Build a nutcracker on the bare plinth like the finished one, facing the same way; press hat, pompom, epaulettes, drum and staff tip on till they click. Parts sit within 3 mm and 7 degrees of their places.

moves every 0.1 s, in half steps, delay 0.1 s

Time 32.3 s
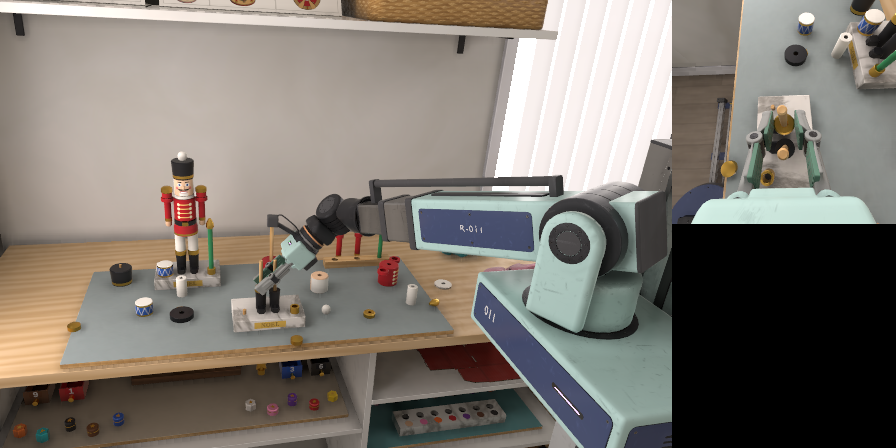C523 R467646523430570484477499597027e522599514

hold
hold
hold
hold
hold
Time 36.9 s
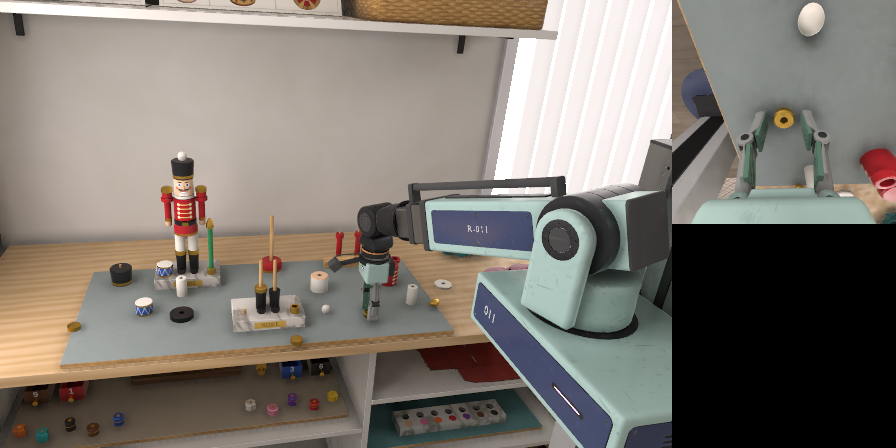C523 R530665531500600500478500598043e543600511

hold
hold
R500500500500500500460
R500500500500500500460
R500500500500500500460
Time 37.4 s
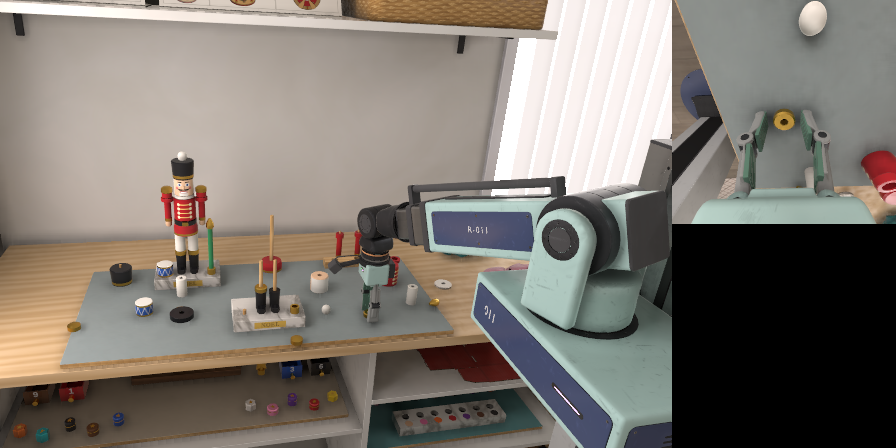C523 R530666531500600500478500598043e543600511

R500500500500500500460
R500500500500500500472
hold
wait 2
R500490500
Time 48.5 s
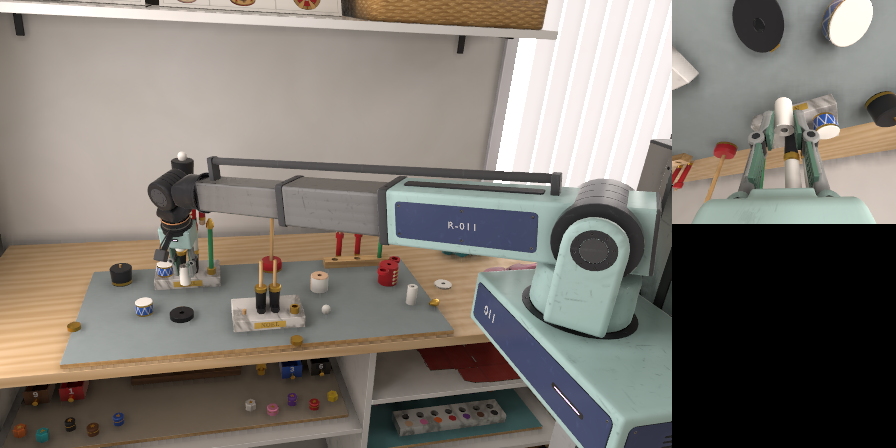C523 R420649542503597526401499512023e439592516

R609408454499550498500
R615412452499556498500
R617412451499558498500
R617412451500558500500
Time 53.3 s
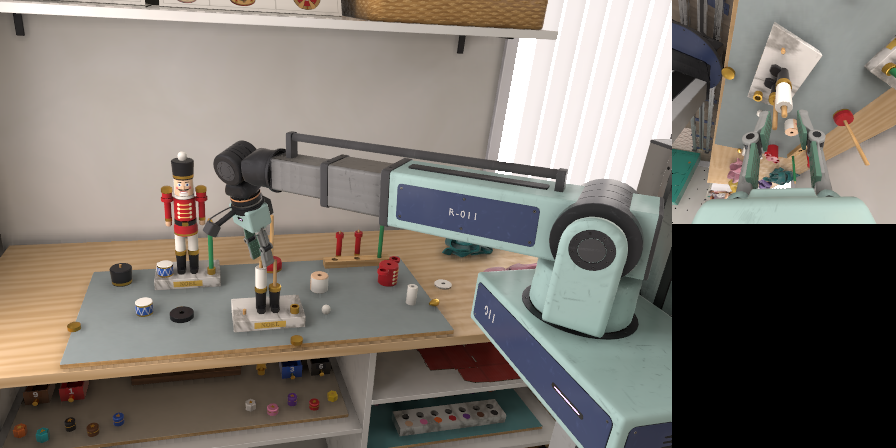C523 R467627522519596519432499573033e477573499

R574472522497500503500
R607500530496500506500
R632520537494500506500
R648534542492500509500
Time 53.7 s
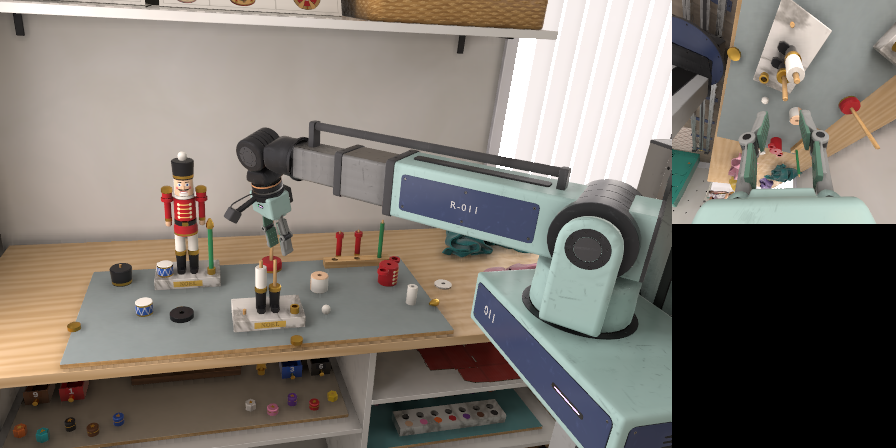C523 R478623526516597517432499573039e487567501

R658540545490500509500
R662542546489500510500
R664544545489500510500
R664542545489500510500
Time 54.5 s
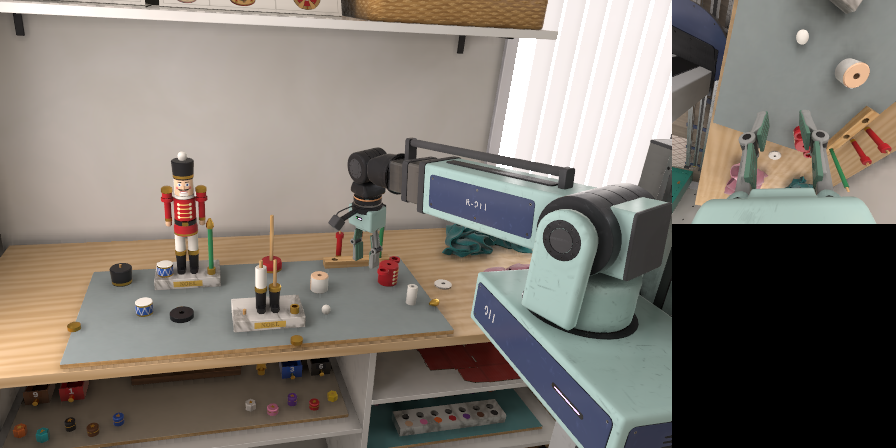C523 R529636541505600505432500573039e537576516

R643542539494500506500
R620546532495500504500
R595546526497500503500
R563542517
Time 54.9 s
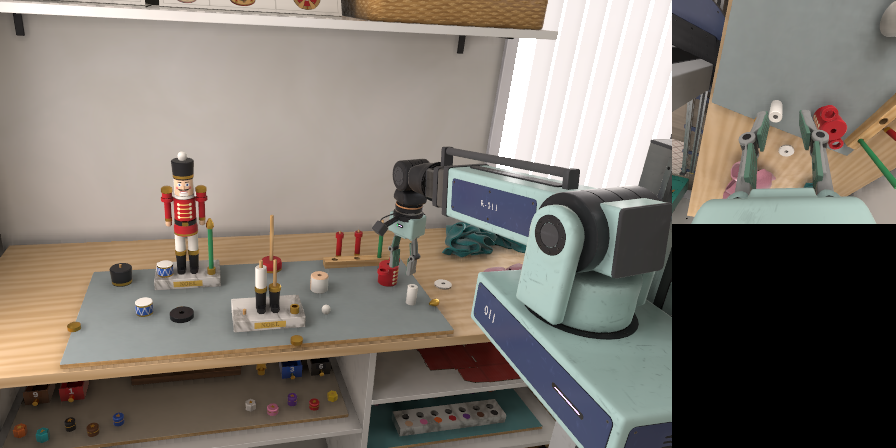C523 R550643547501600501432500573039e558582522

R537534511498500501500
R516522505
hold
hold
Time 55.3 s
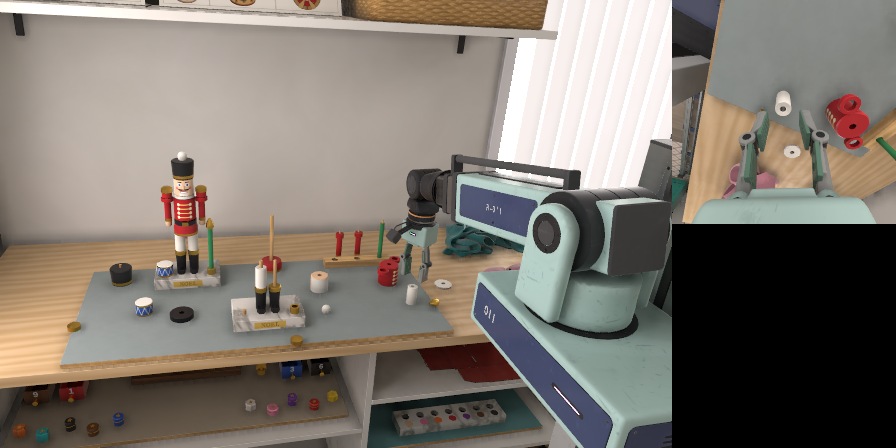C523 R557649549500600500432500573039e565586525

hold
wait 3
R499510498
R499524498500502500500
R499546498
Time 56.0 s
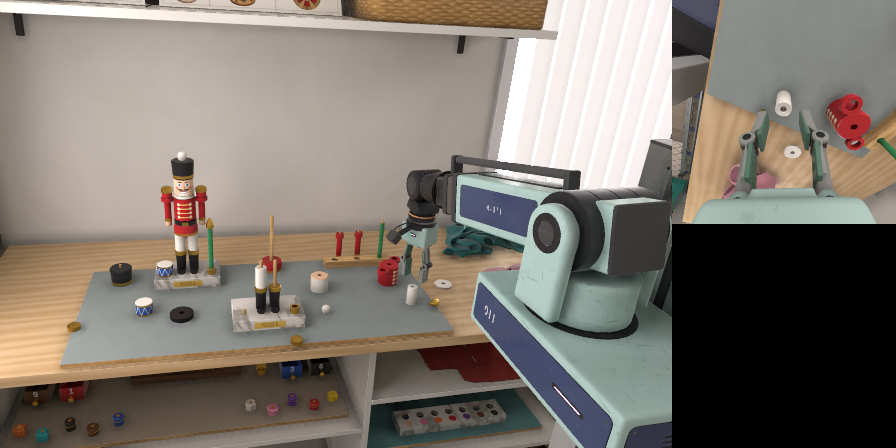C523 R557649549500600500432500573039e565587525

R500560500
R500558500
R500546500
R499528498
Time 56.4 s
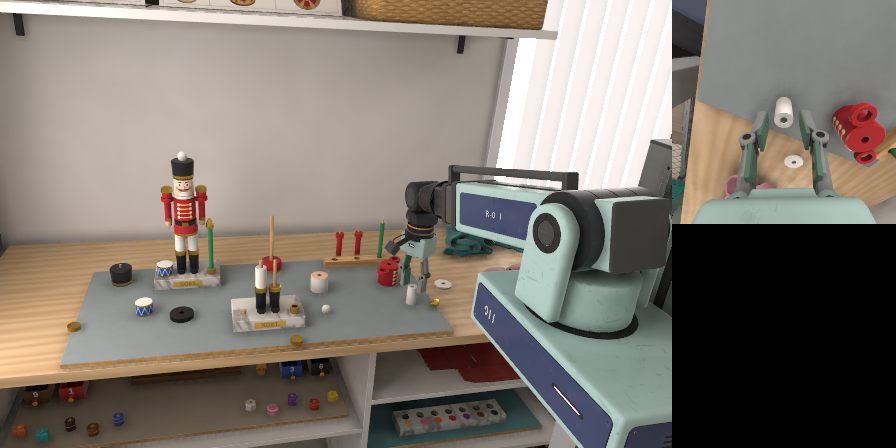C523 R557657548500600500432500574039e564593525

hold
hold
R500502500
R500500500501500502460
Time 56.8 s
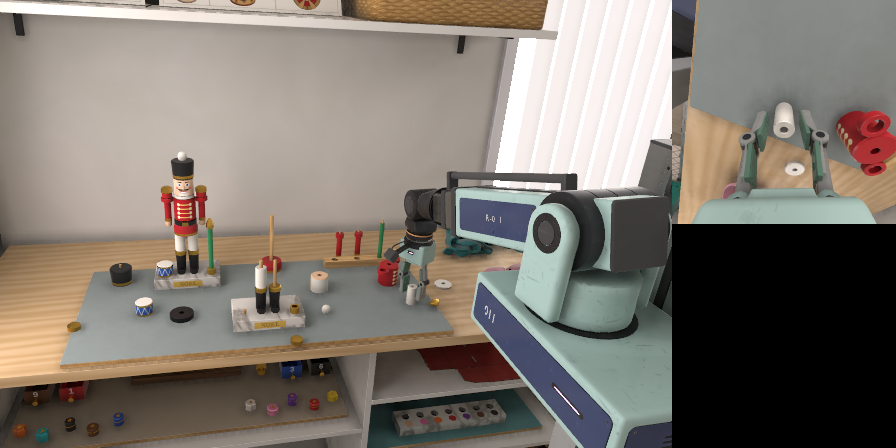C523 R557660548500600500432500574040e564596525

hold
R500500500
R500500500500500500500
hold
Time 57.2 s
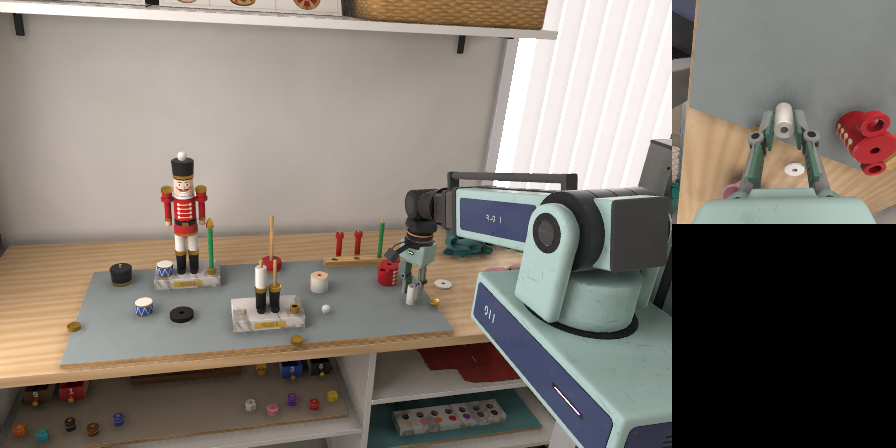C523 R557660548500600500432499574024e565596525

hold
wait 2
R500490500
R498476501
R486452496500502500500
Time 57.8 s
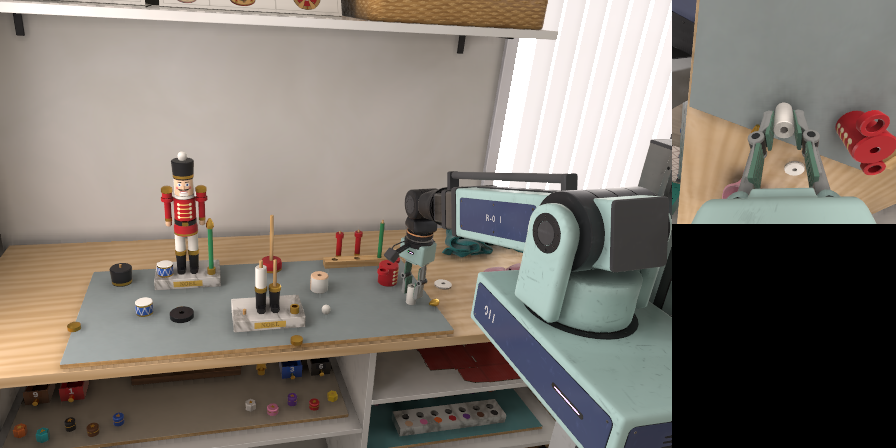C523 R557660548500600500432500574024e565596525

R467434490500504500500
R432422480500506500500
R398420470500508500500
R370422462500510500500
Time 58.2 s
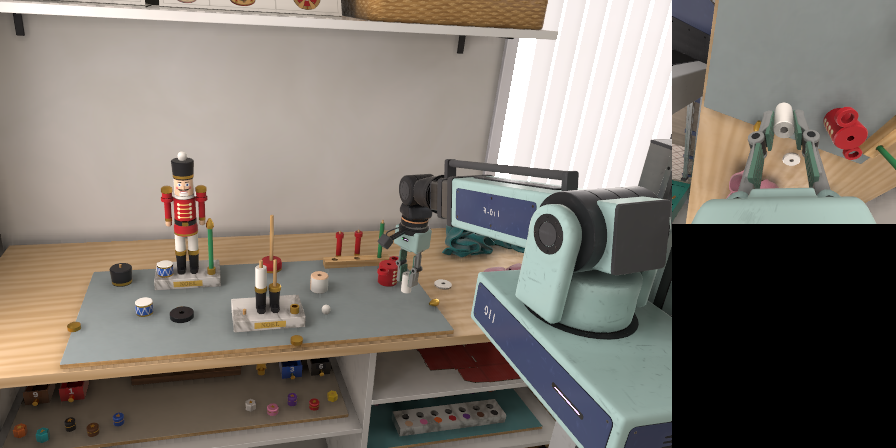C523 R551650547500600500434500575024e561589524

R352426458500512500500
R345428456498514501500
R342428455498516501500
R342428455499518503500
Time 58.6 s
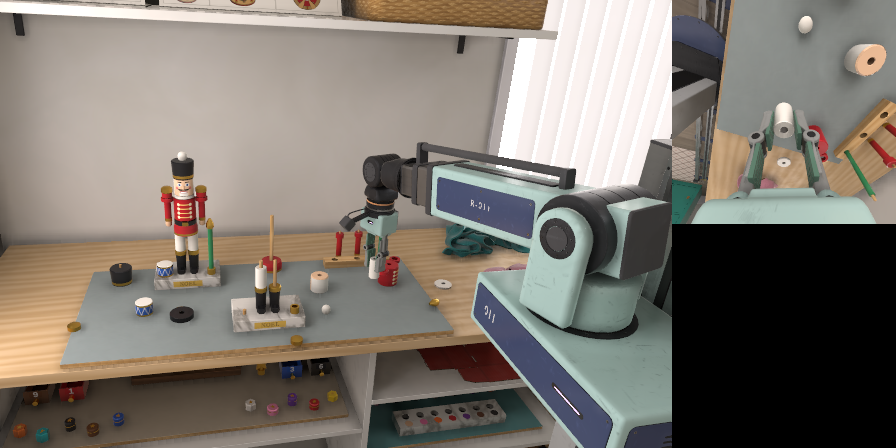C523 R528638540501600500439500579024e544579519

R342428453501518502500
R340430453501516502500
R342430455500514500500
R349432457498512501500
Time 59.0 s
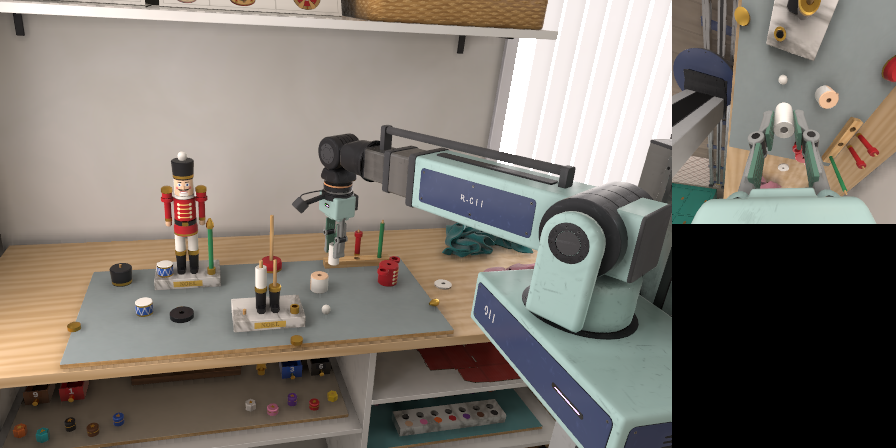C523 R503627533500600501447500585024e523570514

R359436460498512501500
R379446464
R400456472501506502500
R428468479501504502500
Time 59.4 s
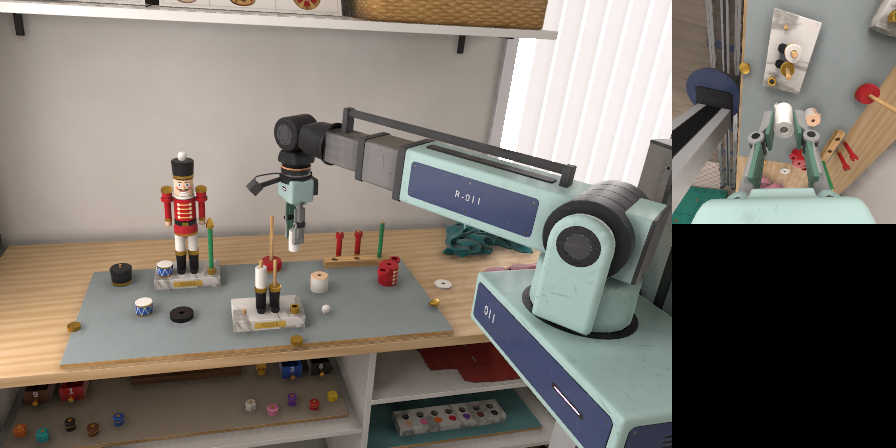C523 R482617527501600500452500587024e503562511

R451478486
R472488492
R486494496
hold
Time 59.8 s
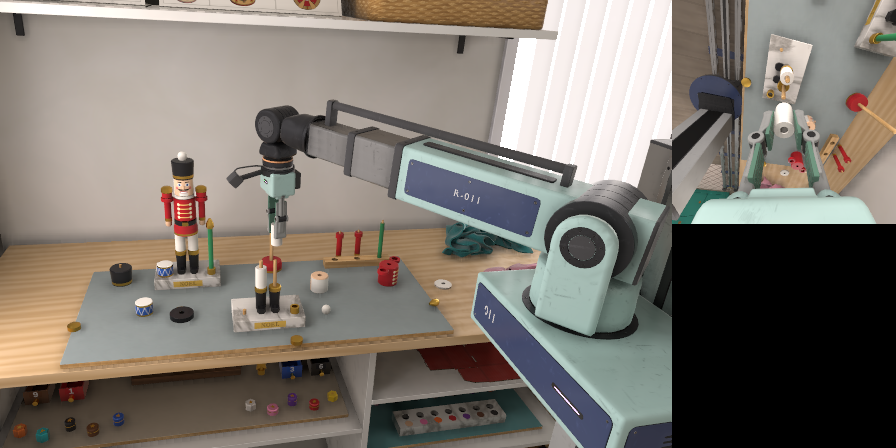C523 R474613524500600501453499588024e494558509

hold
hold
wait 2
R500510500
R500522500
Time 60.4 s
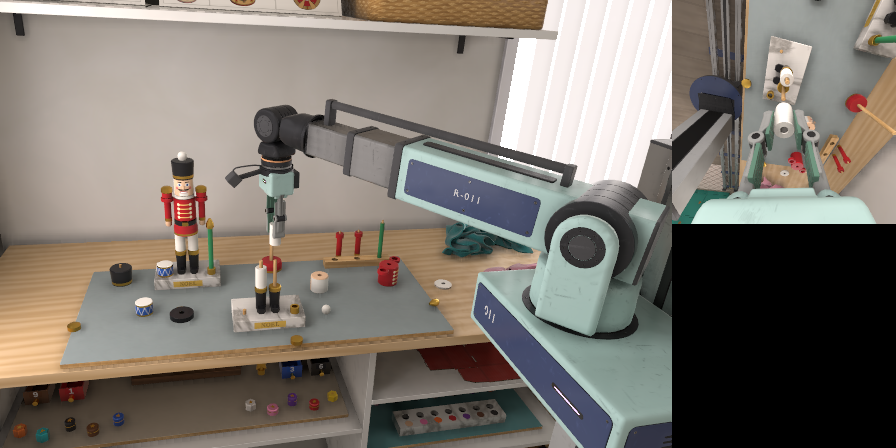C523 R474613524500600501453499588024e494558509

R502538499
R501550497
R501548497
R499542498
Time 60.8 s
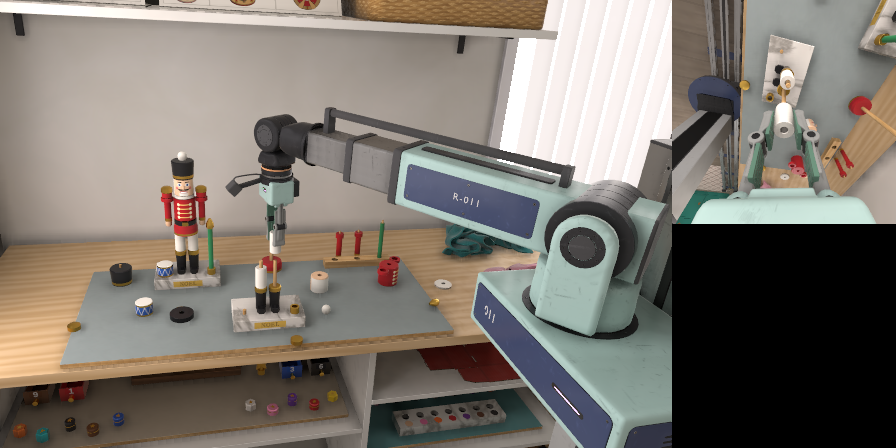C523 R474619524500600501453500588024e494562509

R500532500
R500530500
R500544500
R500558500
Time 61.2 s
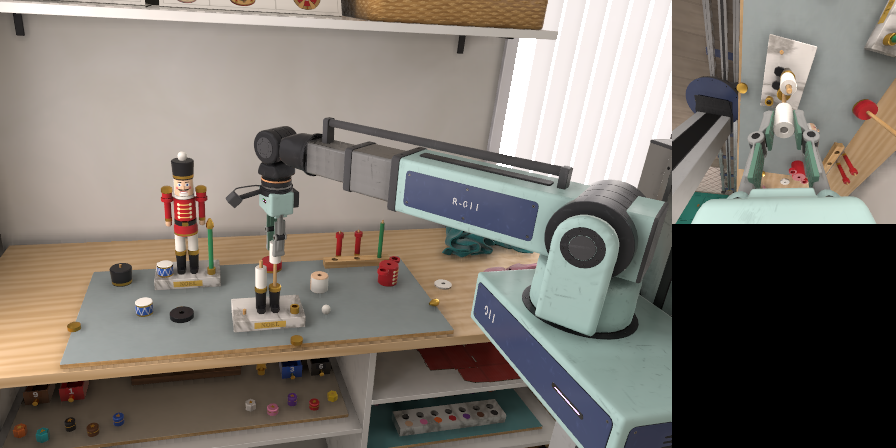C523 R474625524500600501453499588024e494567508

R500570500
R500572500
R500558500
R500542500
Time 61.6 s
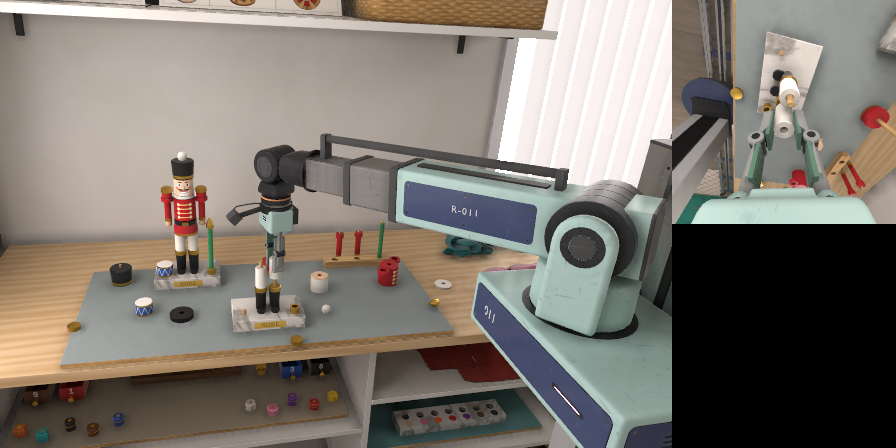C523 R474635524500600501453500588024e494575508

hold
hold
R500504500
hold
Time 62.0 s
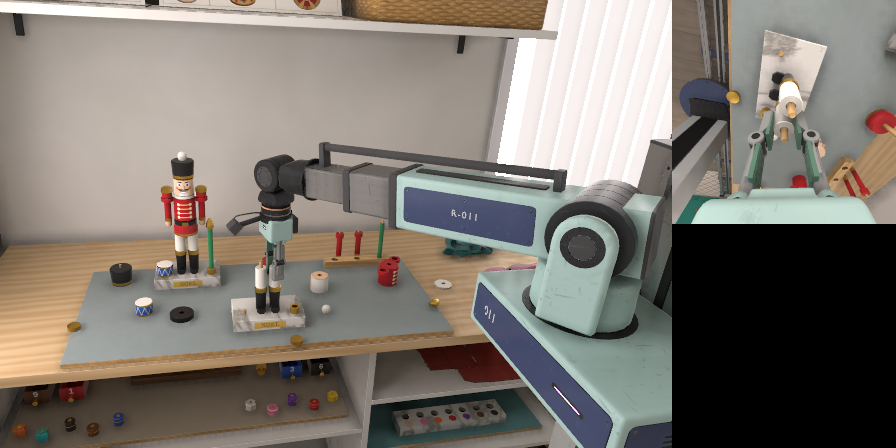C523 R474639524500600501453499588024e494580508

hold
R500500500500500500510
hold
hold
hold
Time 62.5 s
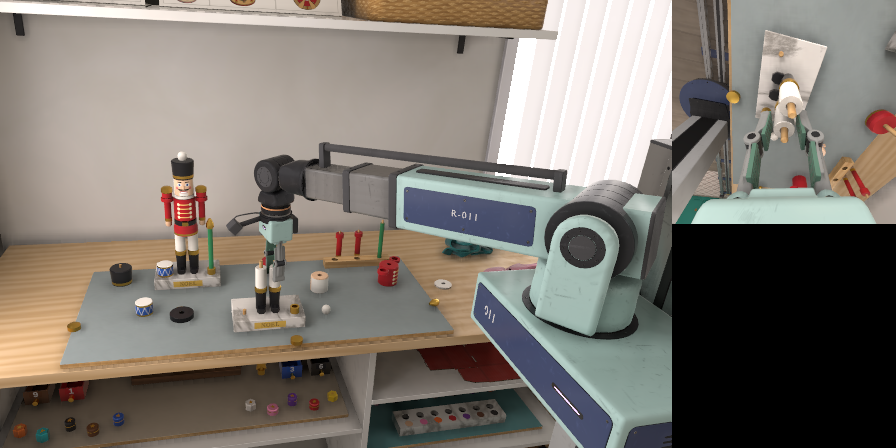C523 R474639524500600501453500588034e494580508

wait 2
R500490500
R500476500
R500450500
R503428501
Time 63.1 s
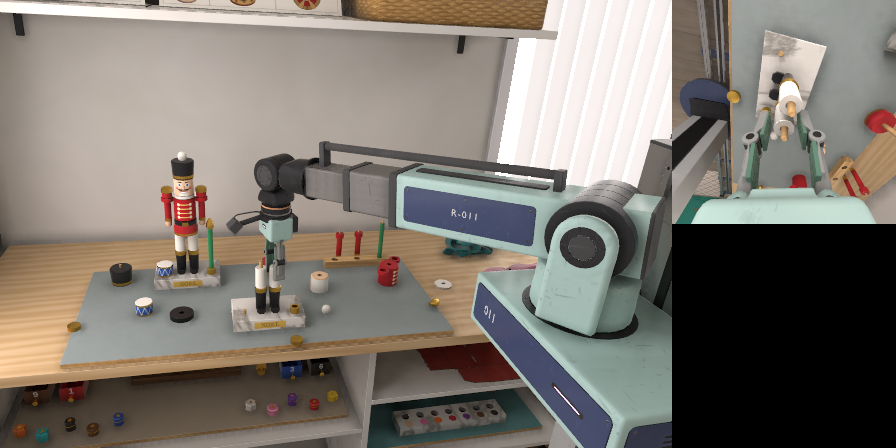C523 R474638524500600501453499588034e494579508

R507418508
R517420520500500500493
R537438543
R560456567
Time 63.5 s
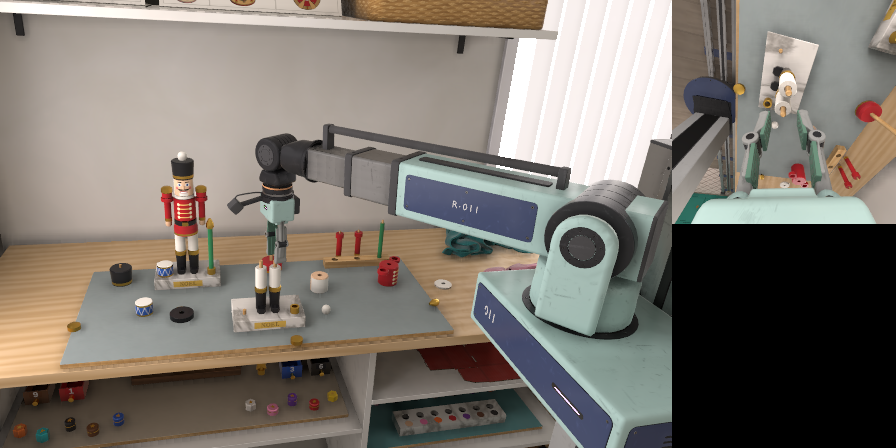C523 R475626525500600501453499588034e495569509

R584476595
R600490614
R611500628
R617502634500502500500
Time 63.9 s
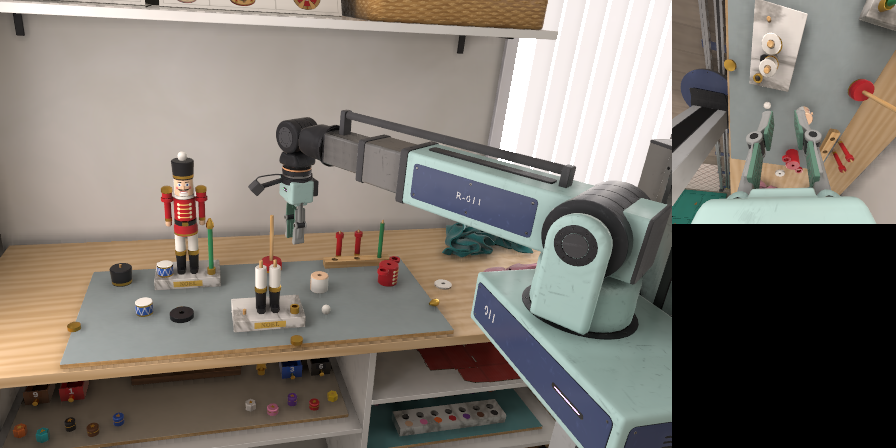C523 R486621538500600500453500588027e504564520

R620504635
R621504637
R621504637499500498500
R621504637
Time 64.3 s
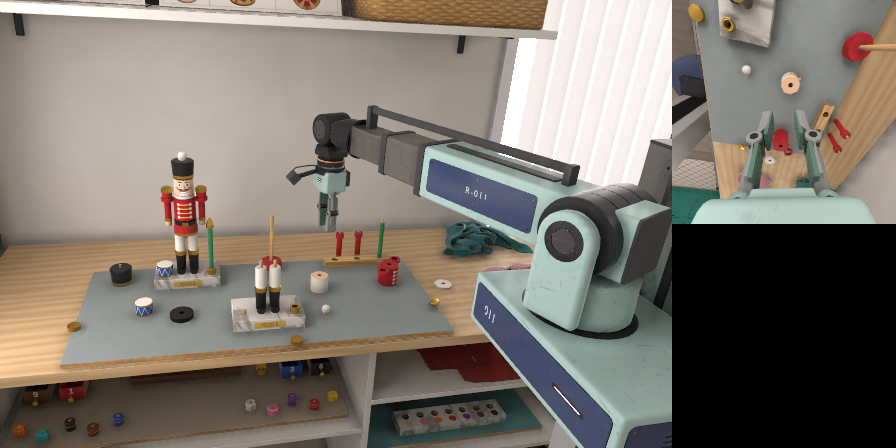C523 R504621559499600500454500589027e519565538

R621504637
R620506635
R614506629
R606510619
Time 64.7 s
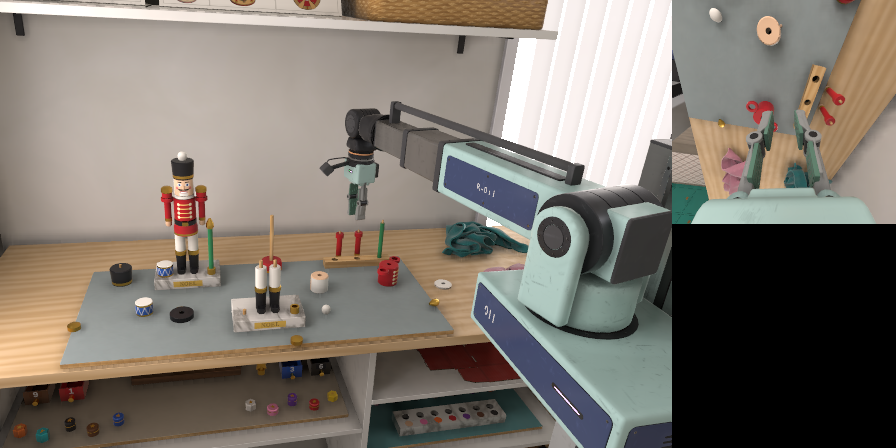C523 R522622580500600499453501588027e534565558

R590516601
R573524581
R549526553
R527526531
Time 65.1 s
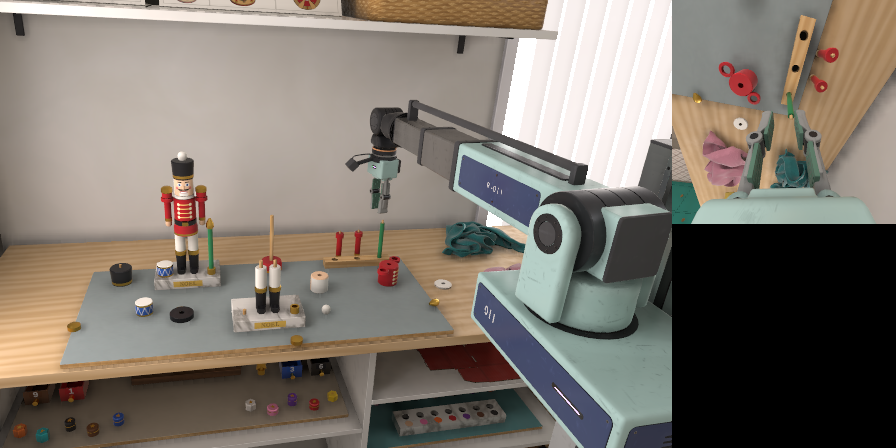C523 R537624597500600499453501588027e546567574

R513518515
hold
hold
hold
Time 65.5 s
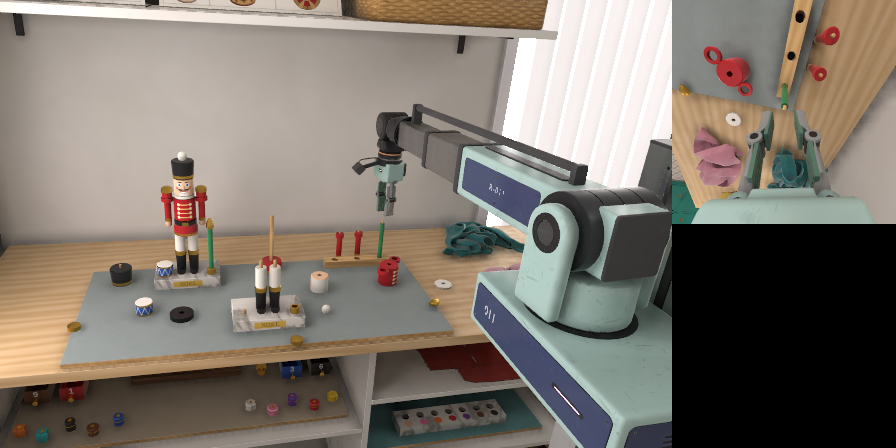C523 R541627601500600500453500588027e549570578

hold
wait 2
R498510501
R496522499
R496542499
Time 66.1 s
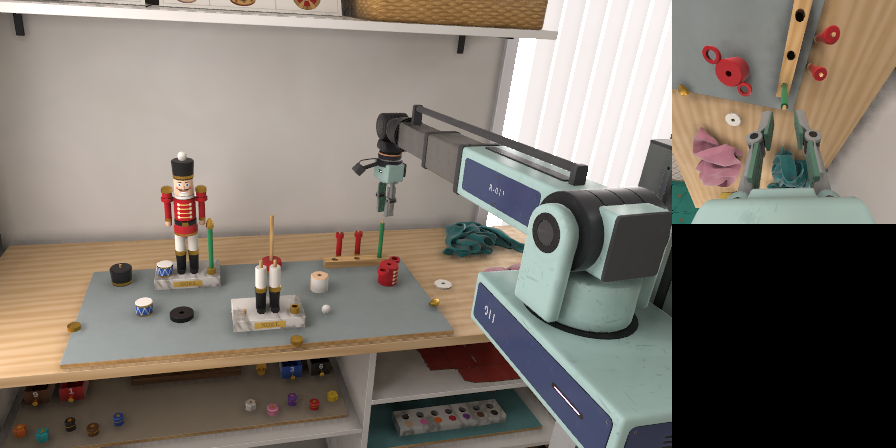C523 R541628602500600500453500588027e549570578

R497560499
R498572501
R500574500
R500562500
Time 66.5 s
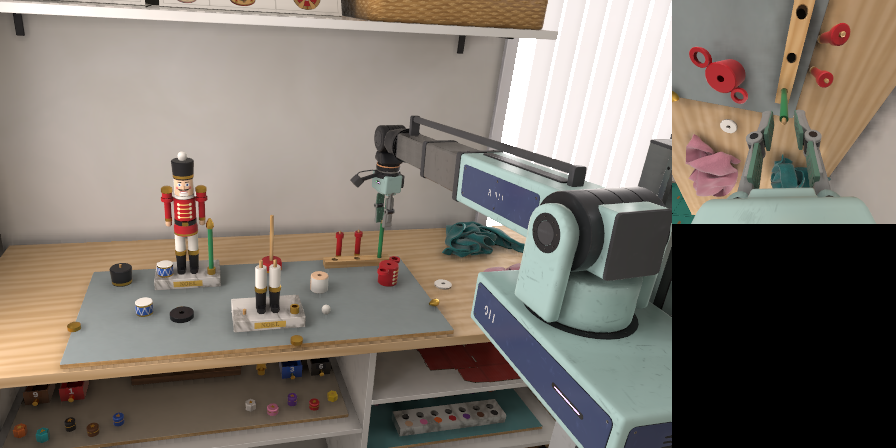C523 R540637602500600500453500588027e548577578

R500544500
R500526500
hold
hold
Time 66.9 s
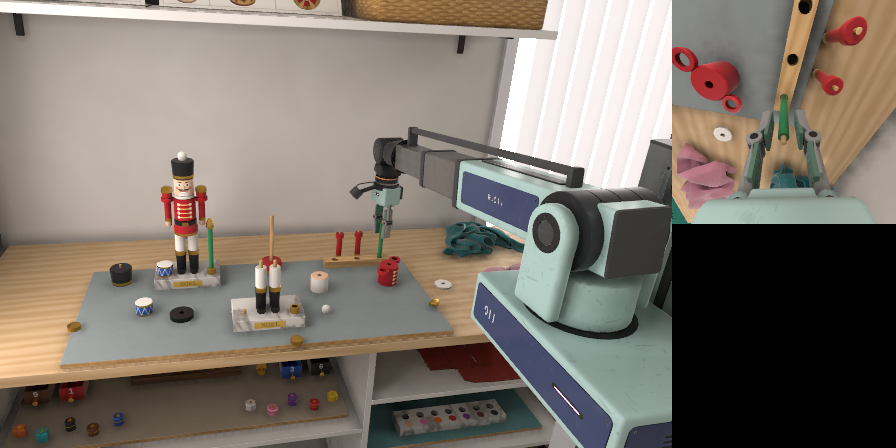C523 R540644602500600500453500588027e548584578

hold
R500500500501500502473
hold
R500500500
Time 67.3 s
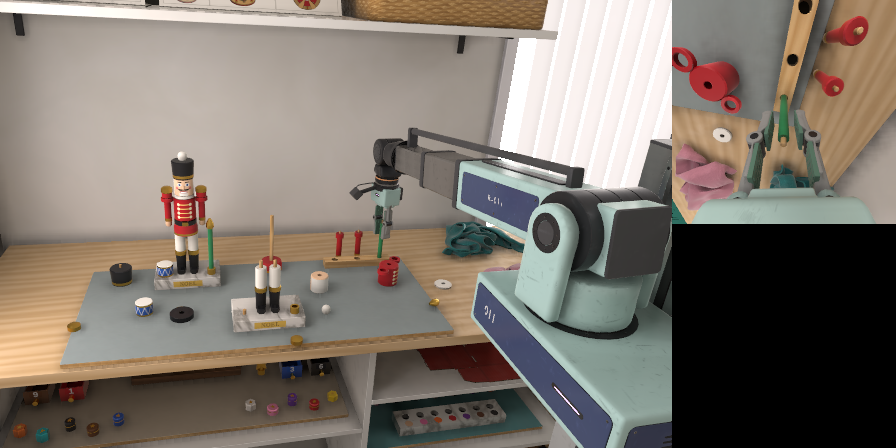C523 R540645602500600500453500588021e548585578

hold
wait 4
R500490500
R500476500
R500456500
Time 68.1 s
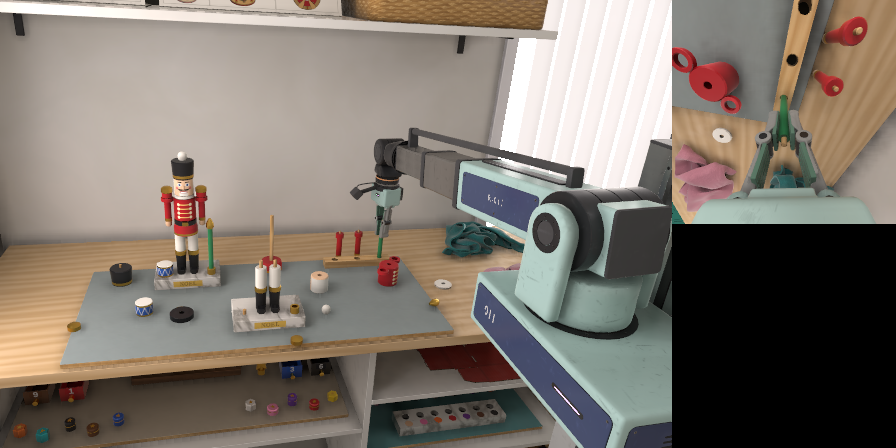C523 R540644602499600500453500588010e548585578

R497442497
R487434481
R475436462
R452448429
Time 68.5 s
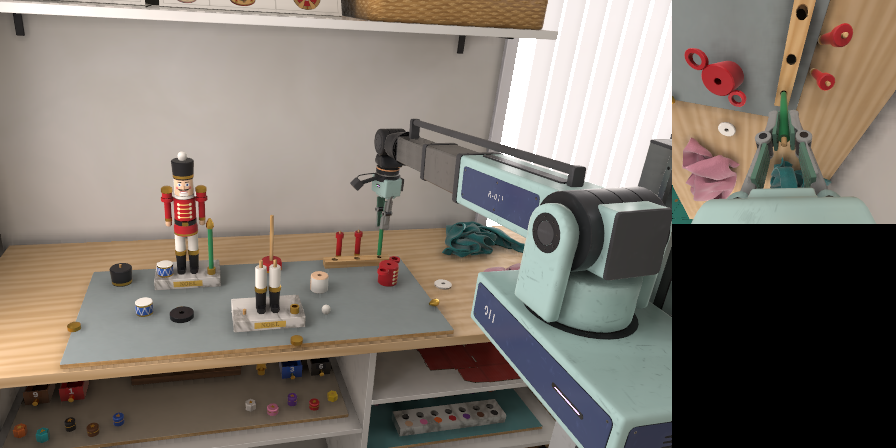C523 R540637601499600500453500588010e548578577

R434464400
R415478374
R405486358
R399490350
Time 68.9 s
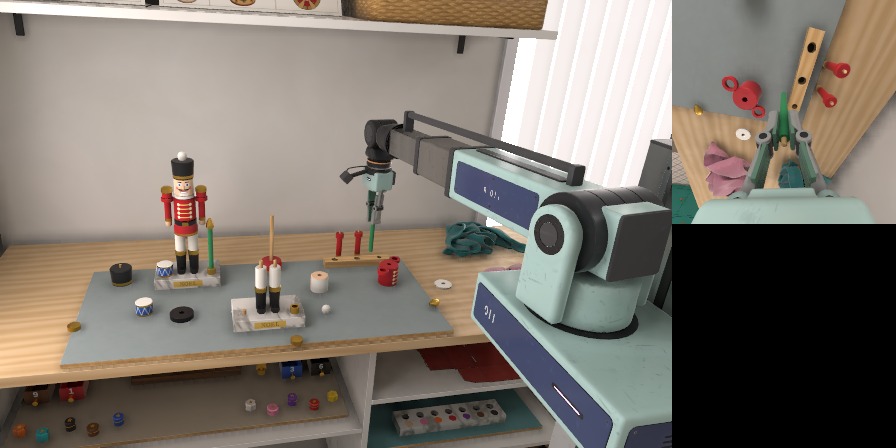C523 R531630588500600500453500588010e541572564

R397492346
R395492347
R397492346
R397492346
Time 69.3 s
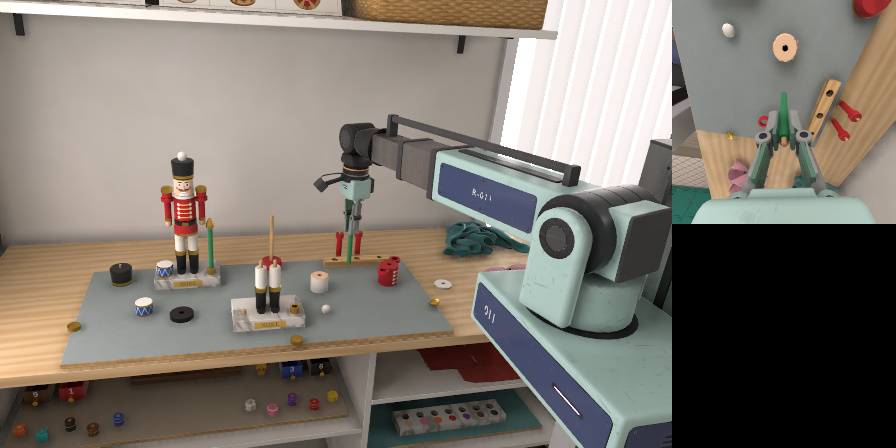C523 R515628564500600500453500588010e528571542

R397492346
R401494351
R407494362
R419494381
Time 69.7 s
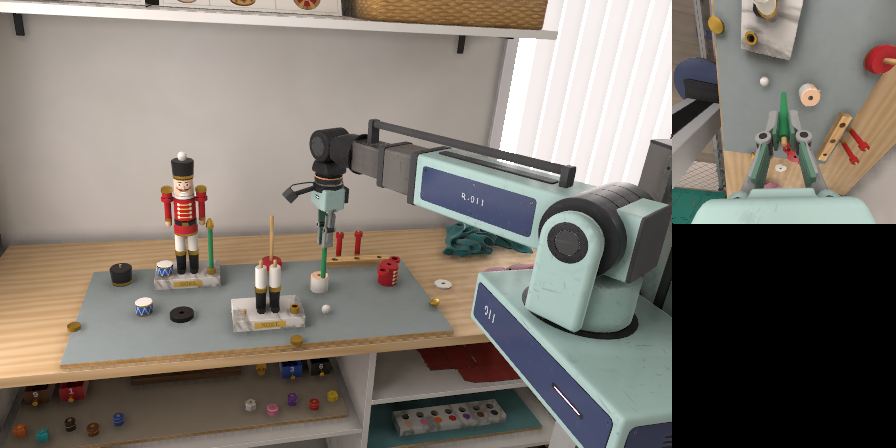C523 R499627540500600501453499588010e516569521

R434494402
R452496429
R467498452
hold
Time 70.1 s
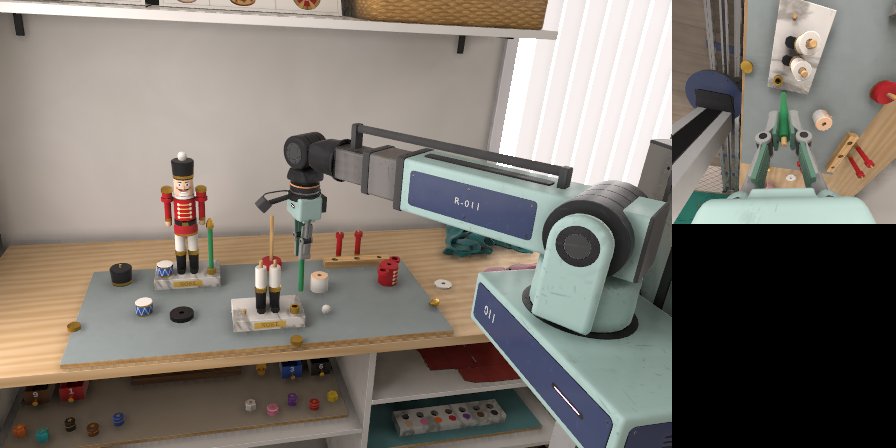C523 R488626523500600500453500588010e507569507

R492500488
R496500495
hold
hold
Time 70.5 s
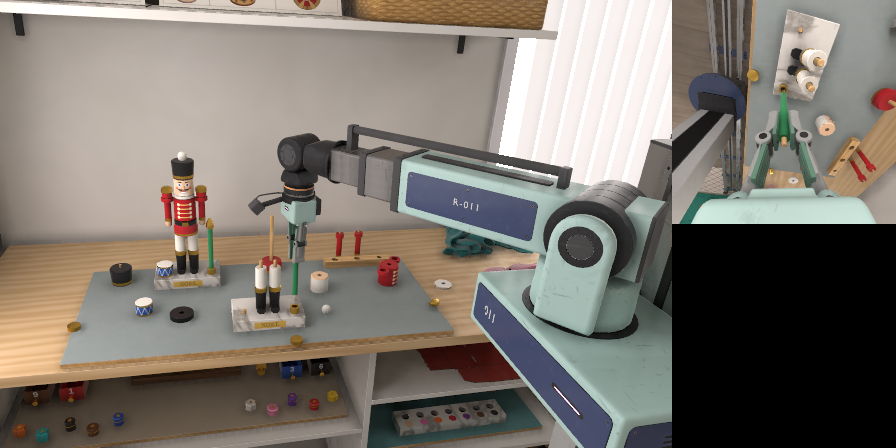C523 R486626520499600500453500589010e505569504

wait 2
R500508500
R502518499
R502530499
R503540501
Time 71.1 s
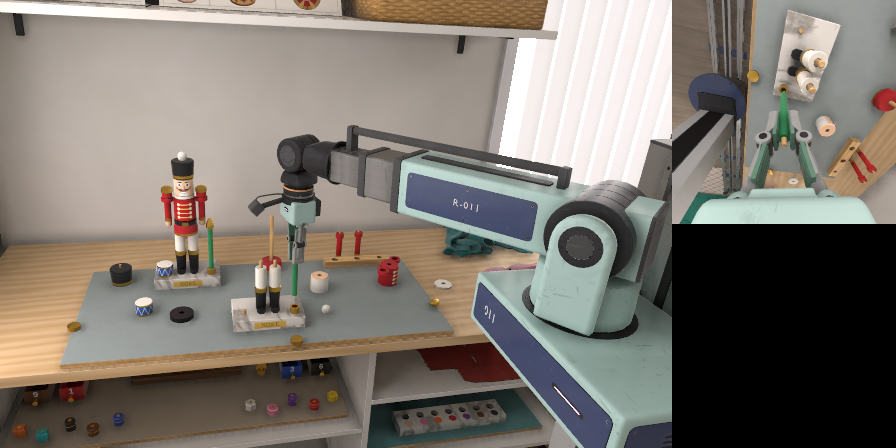C523 R486627520499600500453500588010e505569504

R503538501
R501530502
R500526500
R500526500
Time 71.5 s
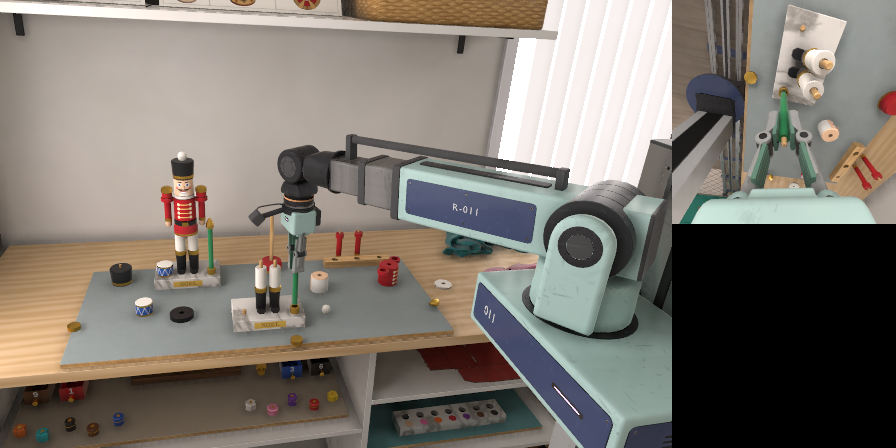C523 R486633520499600500453500588010e506574504

R500526500
R500524500
hold
hold
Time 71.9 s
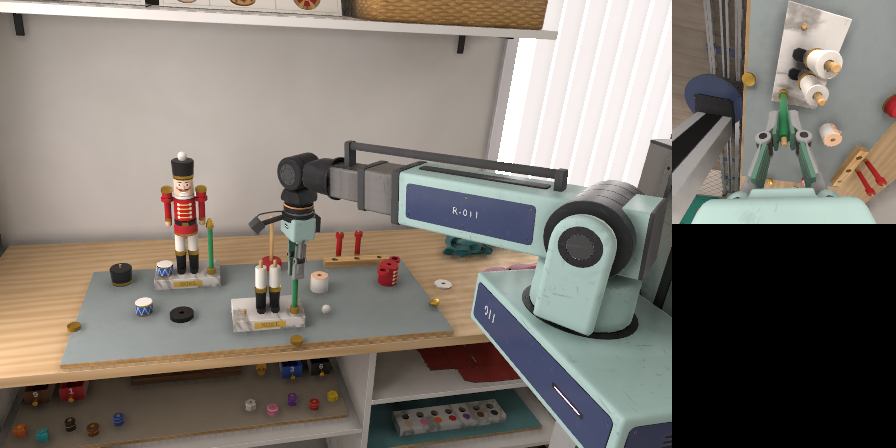C523 R486637520499600500453500588010e506577504

hold
hold
R500502500500500500510
hold
hold
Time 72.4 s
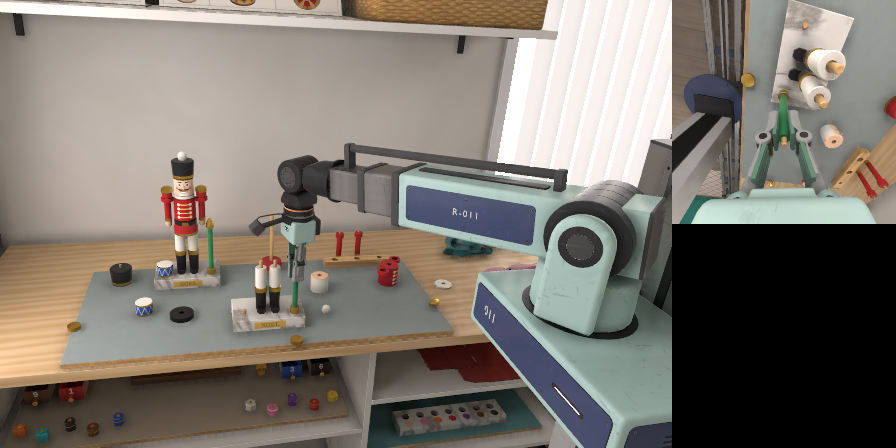C523 R486638520499600500453500588010e506578504

R500500500
hold
hold
hold
